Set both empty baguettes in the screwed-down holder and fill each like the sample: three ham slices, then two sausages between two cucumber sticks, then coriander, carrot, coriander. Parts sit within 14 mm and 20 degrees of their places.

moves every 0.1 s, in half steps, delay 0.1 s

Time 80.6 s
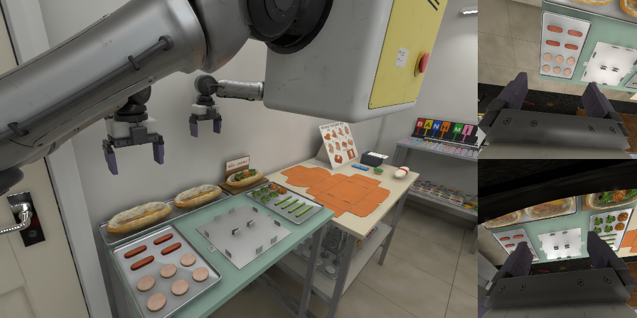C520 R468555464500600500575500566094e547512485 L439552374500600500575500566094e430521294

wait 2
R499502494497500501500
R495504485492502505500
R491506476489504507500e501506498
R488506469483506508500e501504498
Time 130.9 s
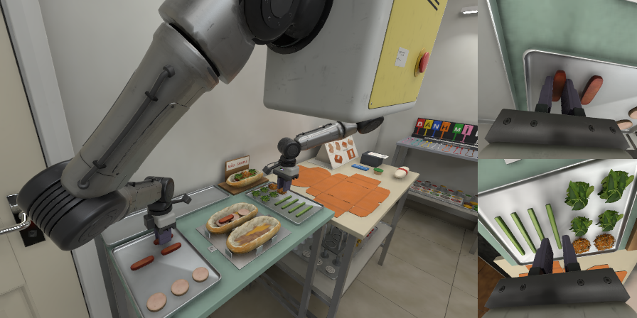C520 R551611462500600500436500577019e626533472 L442625395500600500565500424018e441545321

L500496500500500500497
L500474500500500500497
L502450501500500500497
L517430511
L540426520500500500497
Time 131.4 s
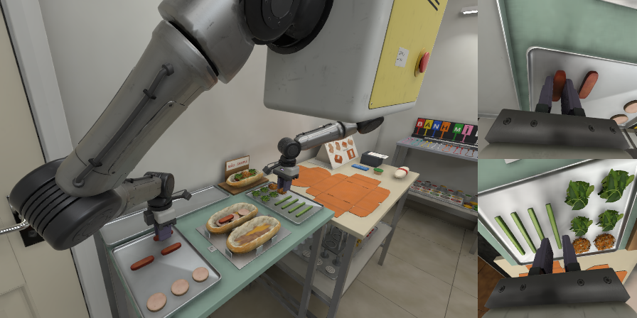C520 R551611462500600500436500577019e626533472 L443618395500600500565500424018e438542319

L568446535
L588474545
L602492551
L602500551
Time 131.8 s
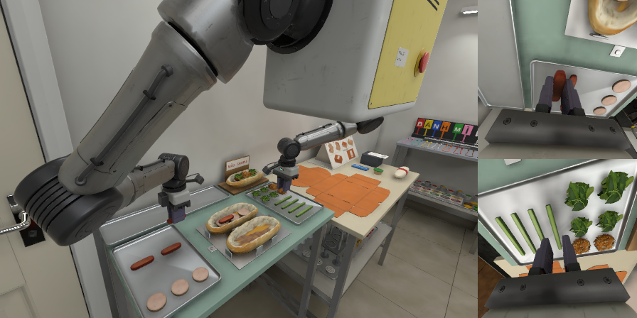C520 R551611462500600500436500577019e626533472 L455608402500600500565500424017e440545323

L601502550500498500500
L599502549
L601502550
L599502549
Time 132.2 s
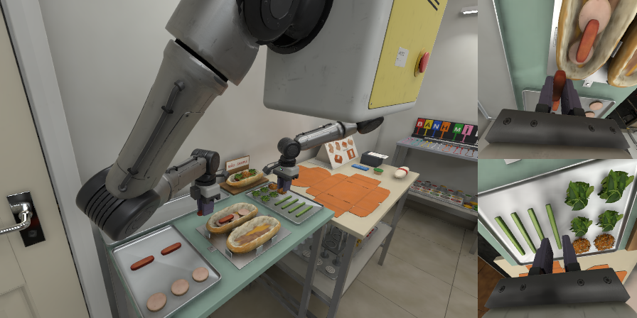C520 R551611462500600500436500577019e626533472 L480608414500600500566500425017e454554339

L595502547
L588502545
L574502536
L554500526
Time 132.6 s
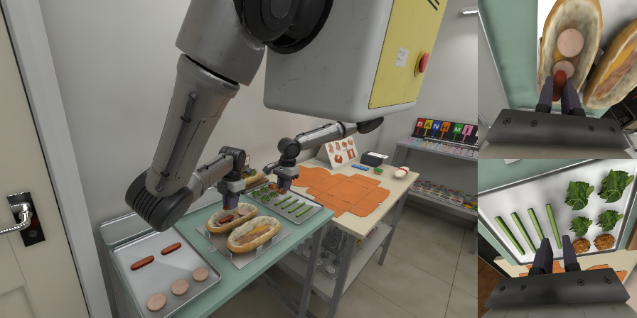C520 R551611462500600500436500577019e626533472 L497609423500600500566500425017e463558349

L529500513
hold
L500500500
hold
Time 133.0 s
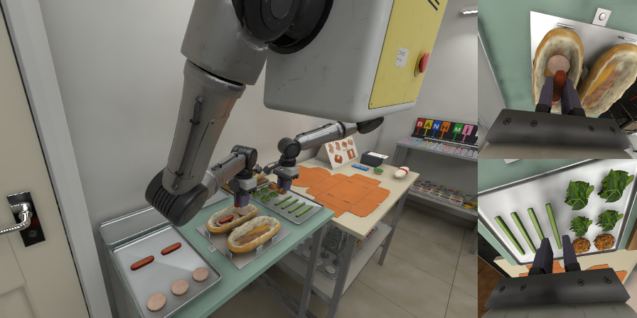C520 R551611462500600500436500577019e626533472 L505609427499600500566501425017e468559354

R502504501 L500502500
R504522498500498500500 L499514502501498498500
R507540497500494500500 L499528502
R507548497500492500500 L500534500
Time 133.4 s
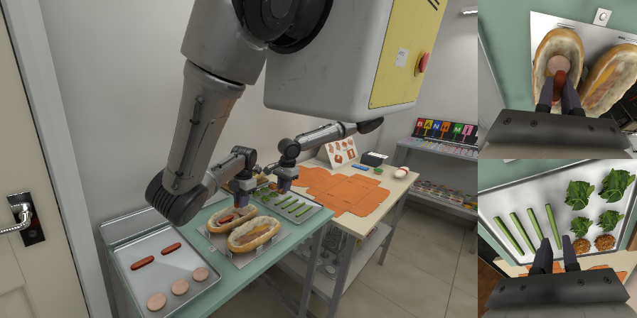C520 R551614462500600500435500576019e625535471 L504611427500600501567500426017e469559353

R506546499 L500532500
R501536498 L500524500
R501526498 L498518499
R500516500 L500512500
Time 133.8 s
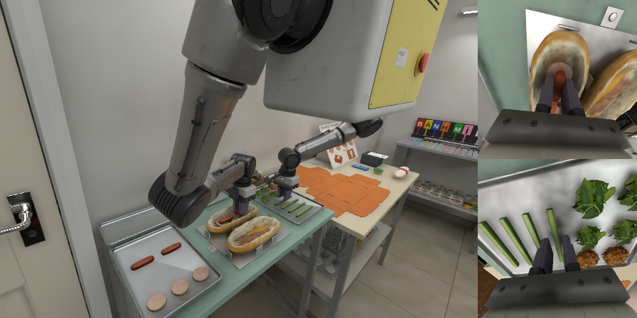C520 R552623461500600500433500574019e623538469 L505617427500600501567500426017e470560353

R499508502
R499502502 L500502500
hold
R500500500500500500497 L500500500498500499508
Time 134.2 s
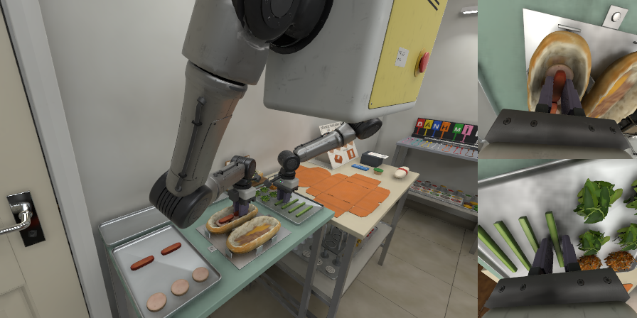C520 R552624462500600500433500574019e623538469 L505618427500600501567500425017e471560353

hold
R500500500
R500500500500500500497
R500500500500500500497
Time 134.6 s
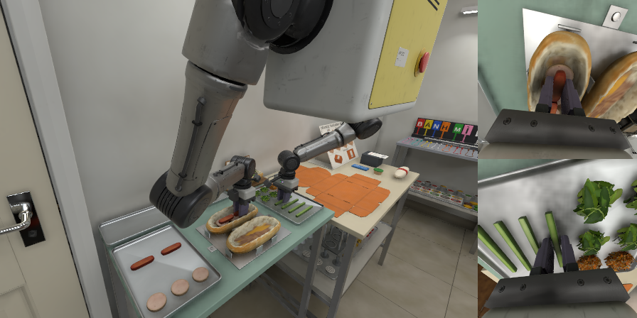C520 R552624462500600500433500574016e623538469 L505618427501600500567499425017e471560354

R500500500500500500497
R500500500500500500497
R500500500500500500497
R500500500500500500497
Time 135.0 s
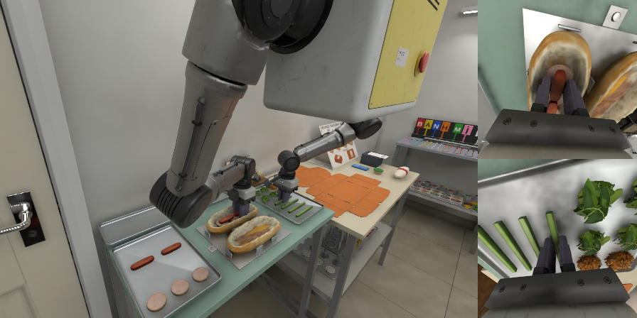C520 R552624462500600500433500574010e623538469 L505618427501600500567499425025e471560354

hold
R500496500 L498496499
R500474500 L498476499
R497450498 L496454495502498501525
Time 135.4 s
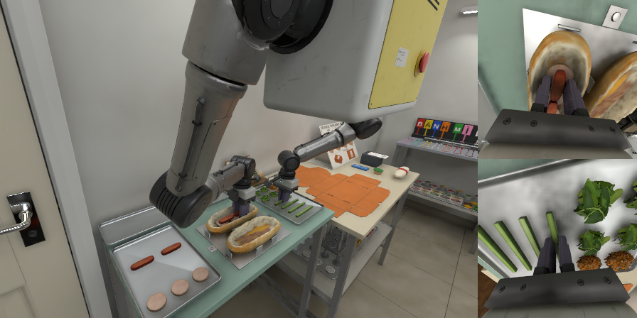C520 R552624461500600500433500574009e624537470 L504618427501600500567499425025e470560353

R481432488 L481448470500484500500
R464430475 L462458436499468502500
R451450465 L449480412497462501500
R447476465 L444494404500460500500
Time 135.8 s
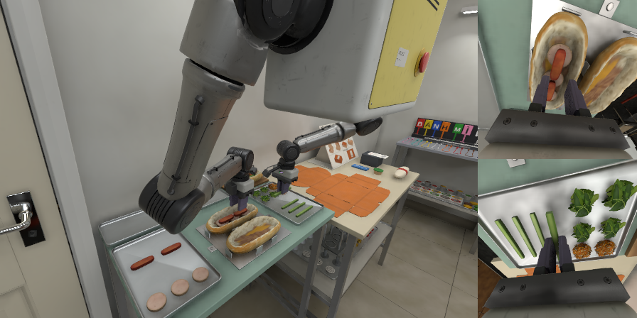C520 R549611459500600500433500574009e624535472 L501608421500600501575500434034e466560346

R447494467 L445502407500460500500
R448498466 L446502408500460500500
R448500466 L447502411498462499500
R447502467 L448502414498462499500
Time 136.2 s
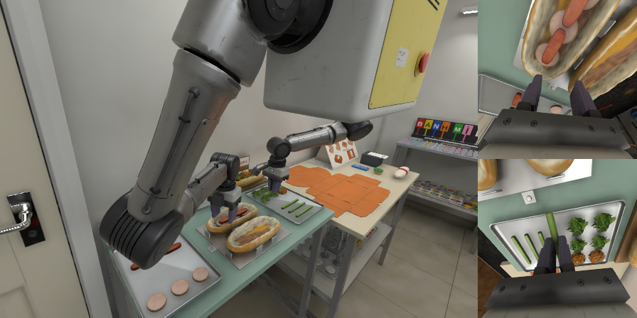C520 R537608452500600500433500574009e614541470 L489608401500600501591500458050e461558324

R447502467 L450500417499460502500
R448502466 L452500418499460502500
R448502466 L455502421500462500500
R448500466 L454502422500462500500e482456423
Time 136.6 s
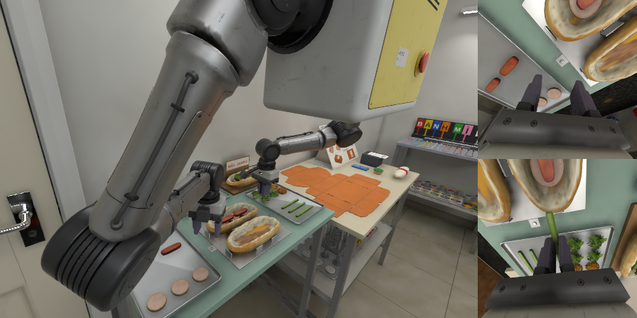C520 R525608444500600500433500574009e601549465 L477608381500600500599500490050e458550299

R450500467 L455500425500462500500
R450502467 L457500429500462500500
R447502467 L460502431500460500500
R447500467 L459502433500460500500
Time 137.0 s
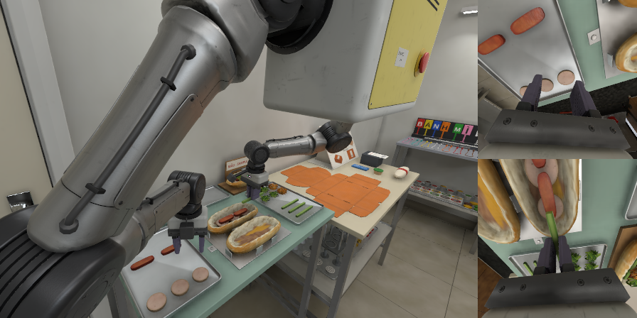C520 R515609437500600500433500574009e592552462 L469608366500600500599500515050e455542288

R447500467 L460506435500462500500
R450502467 L462508439500462500500
R452500468 L467512442498460499500
R455500470 L470512449498462499500
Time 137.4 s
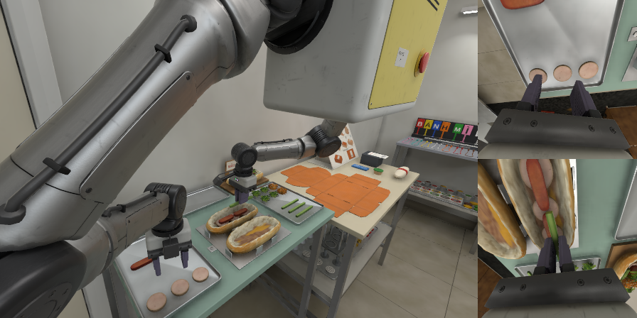C520 R504609430500600500433500574009e581555456 L460609352500600501590500543050e454532277

R461500476 L476510459500466500500
R471500482 L481508470499470502500
R485500491 L491504485499482502500
hold
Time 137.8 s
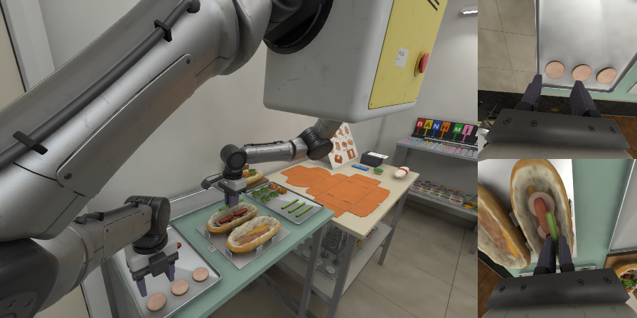C520 R495609424500600500433500574009e572556452 L455611343500600500575500566050e455527270

hold
hold
R502516501 L500528500
R502530501 L500554500
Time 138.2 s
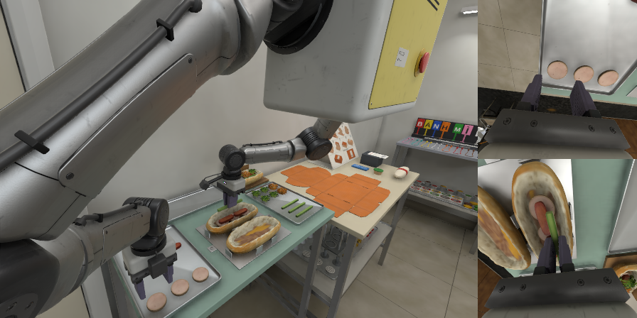C520 R495609424500600500433500574009e572556451 L455612343500600500575500566050e456528271

R503534499 L503560499
R501528498 L503550499
R498518499 L500534500
R500510500 L500518500
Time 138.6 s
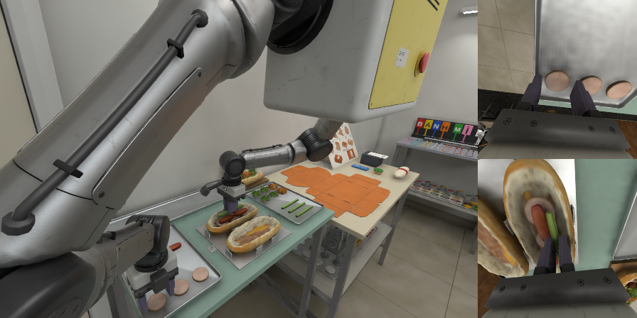C520 R495615424500600500433500574009e572557450 L455623343500600500575500566050e459533273

L500508500
hold
hold
R499500502500500500505 L500498500500500500497
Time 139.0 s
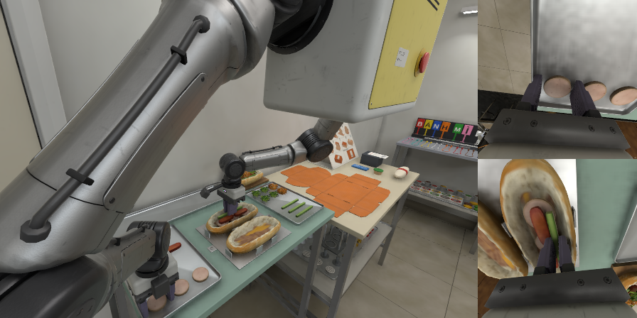C520 R495617424500600500433500574009e572557450 L455625343500600500575500566050e460535274

hold
hold
L500500500500500500497
hold
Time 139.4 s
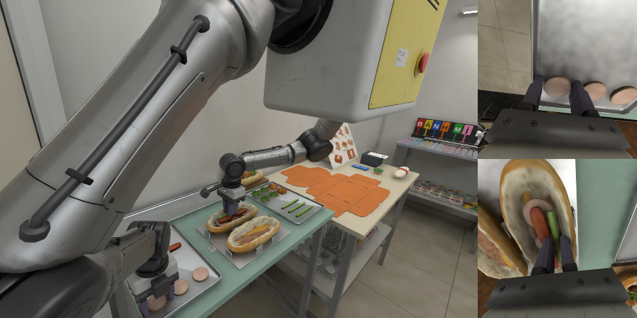C520 R495617424500600500433500574014e572557450 L455625343500600500575500566045e460535274

L500500500500500500497
hold
L500500500500500500497
hold
L500500500500500500497
L500500500500500500497
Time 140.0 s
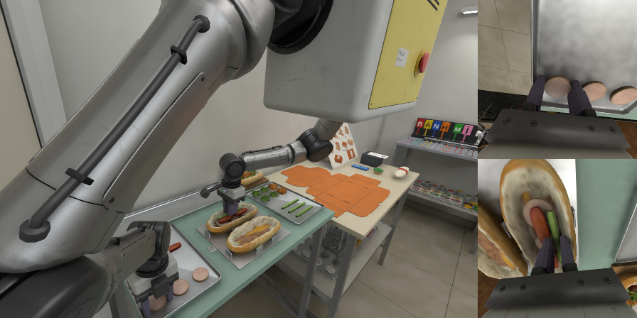C520 R495617424500600500433500574014e572557450 L455625343500600500575500566041e460535274

L500500500500500500497
R500496500 L500496500500500500497
R503476502 L500476500500500500497
R513456506500500500505 L501450503500500500497
R541456521 L514432516500500500497
R574470536e571486544 L532426532501500498497
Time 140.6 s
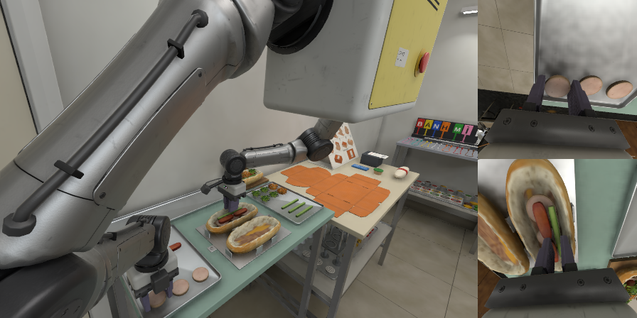C520 R497610425500600500433500574014e576556453 L455618343500600500575500566040e458531272

R595488544e589480546 L561448554502500497500
R598498547 L577472569505500496497
R592500545 L587492580506500494500
R589502543 L587498580504500493500
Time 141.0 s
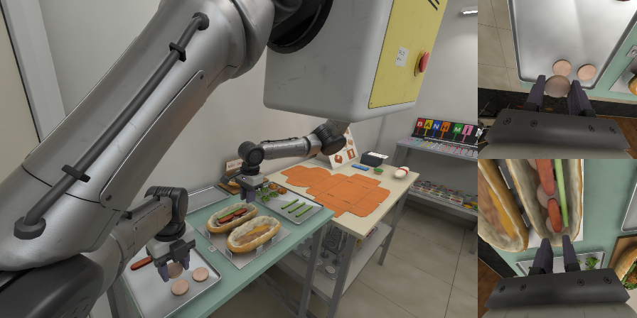C520 R516608435500600500433500574019e595551462 L468608355502600502575497566040e464540277

R581500540 L584502580503500495497
R577500538 L585502579505500496500
R574500536 L587502577506500494500
R572502532 L584500578506500494500
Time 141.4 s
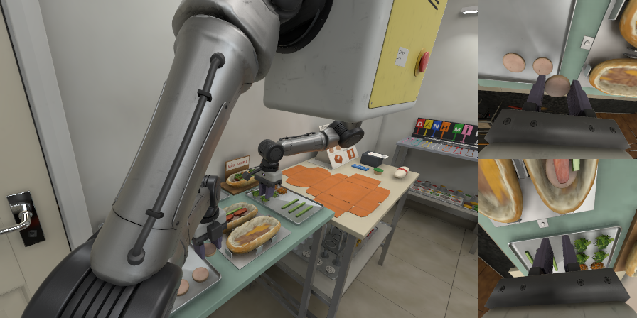C520 R531608442500600500433500574019e608546466 L484608370505600505575493566040e473550287

R564504530 L584500578506500494500
R559506530 L585500579504500493500
R554508526 L585500579504500493500
R550510526 L584500578506500494500e553530575
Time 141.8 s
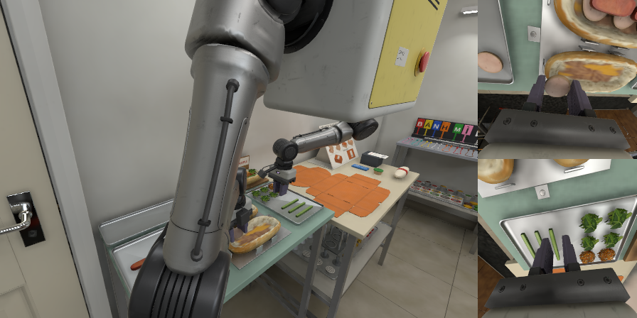C520 R546608449500600500433500574019e621538469 L503609387510599509574487566040e486561302

R543510522 L581500574506500494500e549524570
R538510519 L576500568505500496500
R529506513 L561500557505500496500
R521504508 L546500543503500495500
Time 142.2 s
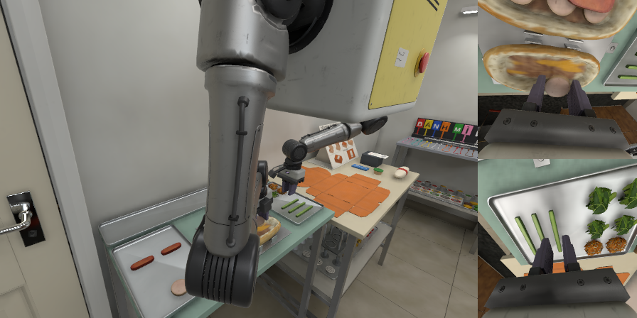C520 R556611454500600500433500574019e630532471 L522609404514598513573481565040e499566320

L524500522502500497500
R500502500 L507500507
hold
hold
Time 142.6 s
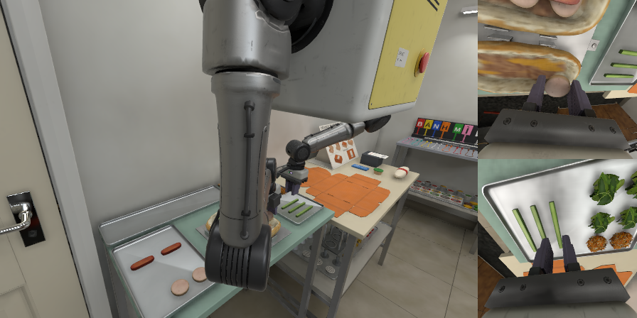C520 R558611455500600500433500574019e631531471 L526609409516598514573479565040e502567322

R502526501 L500520500
R502552501 L500540500
R501558498 L498544499
R500548500 L498536499
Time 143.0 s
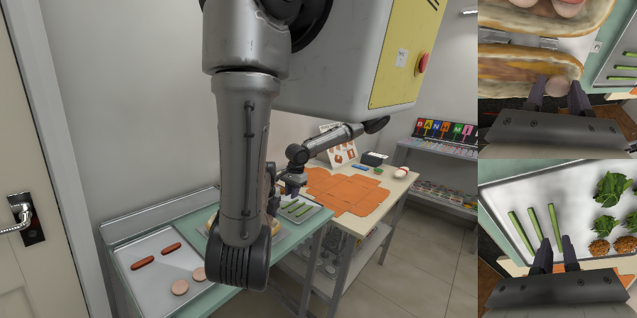C520 R558617455500600500433500574019e630534470 L526613409516598514573479565040e502567322

R502532501 L499524502
R502518501 L500514500
R500508500
hold
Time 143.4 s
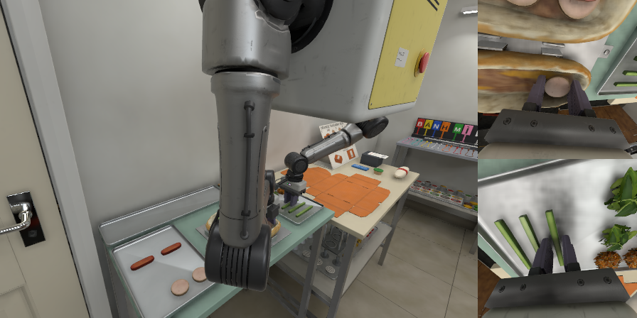C520 R558624455500600500433500574019e628537468 L526619409516598514573479565040e502567323

L500500500
R501500498500500500497 L500500500500500500507
hold
R500500500
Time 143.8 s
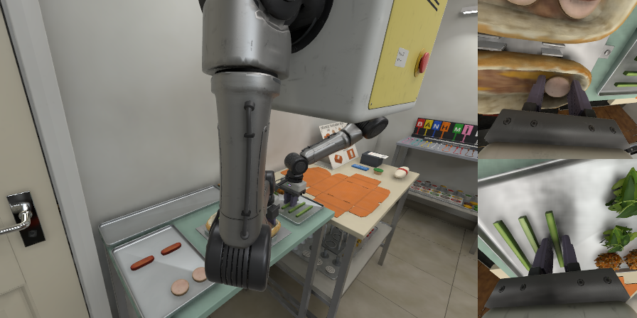C520 R558625455500600500433500574019e628537467 L526619409516598514573479565040e502567323

hold
R499500502500500500497
R500500500
R500500500500500500497
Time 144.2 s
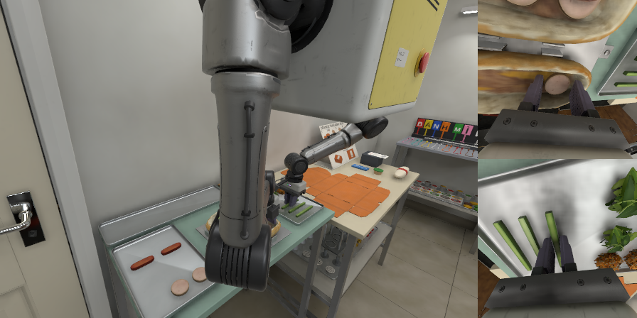C520 R558625455500600500433500574013e627537468 L526619409516598514573479565047e502567323

hold
R500500500500500500497
hold
R500496500 L500496500
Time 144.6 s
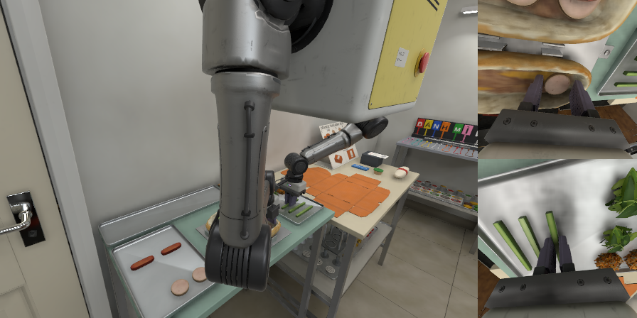C520 R558625455500600500433500574009e627537468 L526619409516598514573479565047e502567323

R500474500 L500476500
R497450498 L496454495500500500503
R481432488 L474448477499500502500
R461428476 L448456451495500504500e461492457
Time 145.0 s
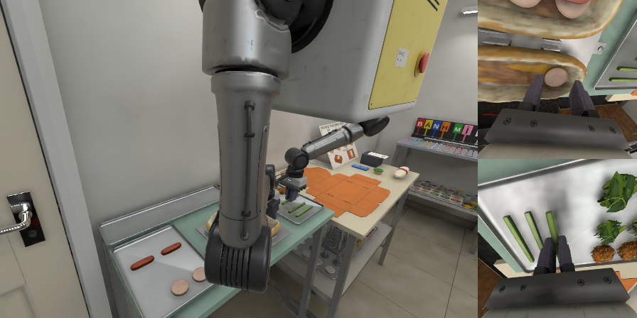C520 R558617455500600500433500574009e629535469 L525612408516598514573479565047e501567322

R437450461 L425476430494500506500e447486441
R425476454 L417492425494500506500e442482431
R423494450 L416500422494500506500
R422500452 L418502424494500506500
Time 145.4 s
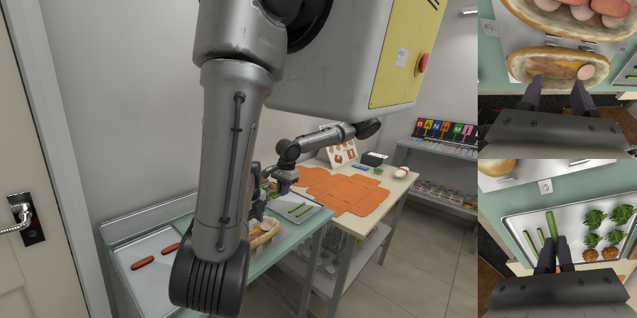C520 R545608446500600500433500574009e622539469 L510608394512599511574484566050e492564310

R422502452 L418502424494500506500
R424502451 L419502426496500507500
R423502450 L420502427496500507500
R424502451 L422502428494500506500
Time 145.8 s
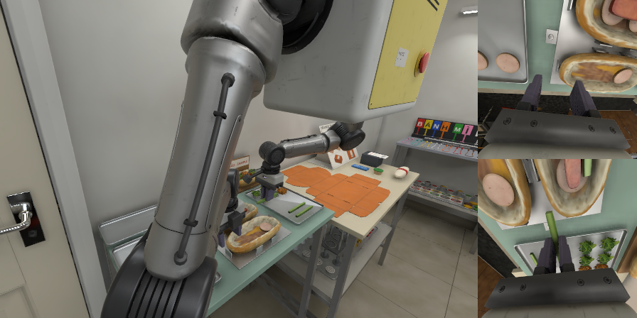C520 R526609434500600500433500574009e602551462 L490608376507600507574490566050e477555292

R423500453 L424502429495500504500
R423500453 L425504430495500504500
R426502452 L428510434494500506500e451446453
R433502456 L434514440494500506500
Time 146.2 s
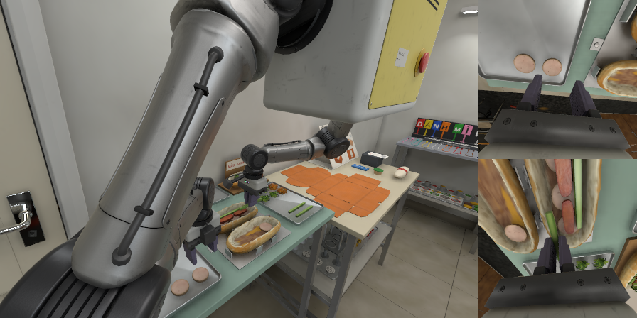C520 R512609425500600500433500574009e590555456 L476608362504600503575495566050e470546283

R444500465 L447514453497500505500
R457500474 L462510462497500505500
R478500486 L480506478
hold
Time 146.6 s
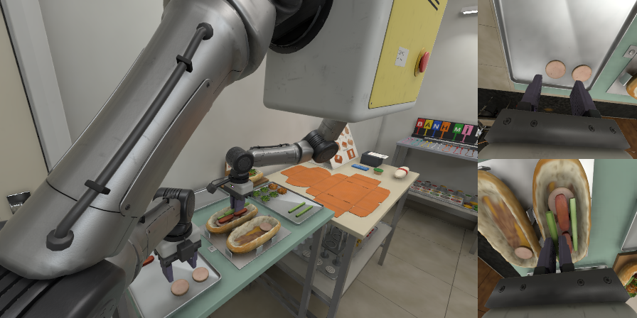C520 R501609418500600500433500574009e577558450 L466611353500600500575499566050e463538276

hold
hold
R501516498 L502528501
R501530498 L502556501
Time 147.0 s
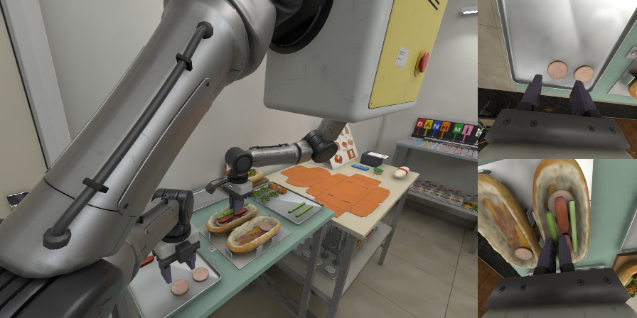C520 R500609418500600500433500574009e576558449 L466612353500600500575500566050e462537276

R503534499 L504562500
R500528500 L503550499
R498518499499502502500 L498532499
R500510500 L498518499
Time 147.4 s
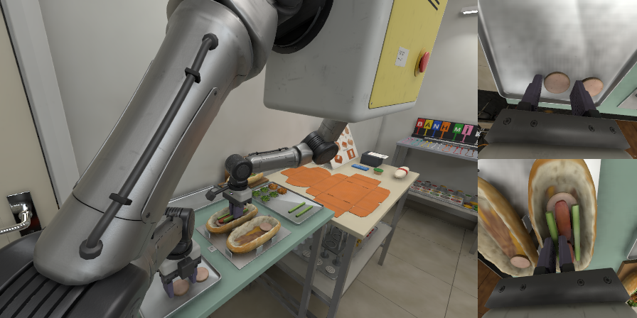C520 R501616418500600500434500575009e576559447 L466624353500600500575500566050e466542279

R502504501500500500500 L500508500
hold
hold
R498500499500500500505 L500498500500500500497
hold
